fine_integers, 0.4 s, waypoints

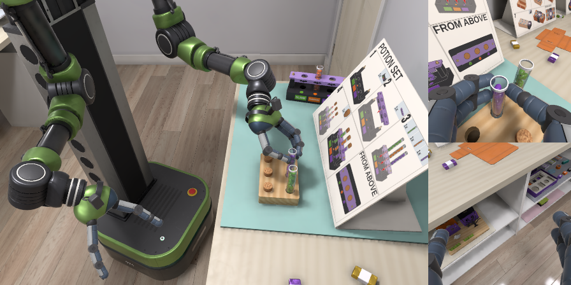R 401 -419 89, 76 -20 -62, -26 -97 0, 126, tips 0 -75 146, 12 74 147, -12 74 147. L 639 -62 109, 79 -43 -44, -48 -88 0, 13, tips 0 15 144, 12 -14 146, -12 -16 146. Base. Camera 753 -617 705, -37 61 -70, 89 44 -8
40139,-41944,8948,27061,-3554,13119,12610,0,-7485,14559,1151,7369,14671,-1152,7369,14672,63933,-6227,10933,23946,-6069,14840,1328,0,1520,14396,1151,-1415,14583,-1152,-1622,14640,0,0,0

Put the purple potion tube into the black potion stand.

40150,-41929,8950,27055,-3555,13134,12610,0,-7483,14560,1151,7360,14675,-1152,7360,14675,63762,-3436,16904,24306,-5464,15036,28,0,701,14032,1152,-811,14326,-1151,-631,14326,3,-2,0
